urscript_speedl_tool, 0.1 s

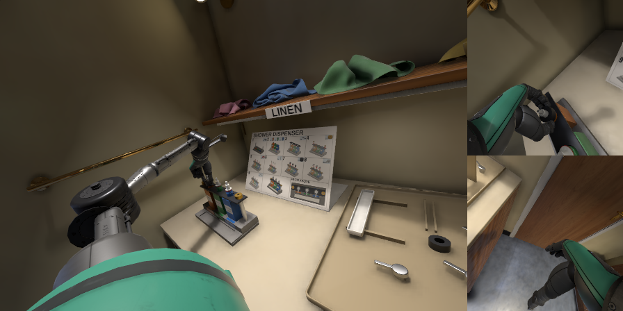R 371 345 -166, 0 100 0, 91 0 41, 96, tips 15 -12 123, 21 106 124, 4 106 125, -13 107 122, -28 104 102. L -190 283 705, 1 100 -2, 52 -2 -85, 26, tips 16 -26 124, 24 -67 125, 6 -67 125, -10 -40 59, -21 -40 53. Base. Head 67 9. Camera 438, -8 27 96, 96 27 0

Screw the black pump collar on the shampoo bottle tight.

speedl(in_tool([0.000, 0.000, 0.000, 0.00, 0.00, 0.00]), a=5) # right
rq_move(0) # right
set_thumb([0.000, 0.000, 0.000]) # right
set_index([0.000, 0.000, 0.000]) # right
set_middle([0.000, 0.000, 0.000]) # right
set_ring([0.000, 0.000, 0.000]) # right
set_little([0.000, 0.000, 0.000]) # right
speedl(in_tool([0.000, 0.000, 0.000, 0.08, -0.05, 1.78]), a=5) # left
rq_move(224) # left
set_thumb([0.000, 0.000, 0.000]) # left
set_index([0.000, 0.000, 0.000]) # left
set_middle([0.000, 0.000, 0.000]) # left
set_ring([0.000, 0.000, 0.000]) # left
set_little([-0.004, -0.010, -0.013]) # left
set_base([0.000, 0.000, 0.00])
set_head([0.00, 0.00])
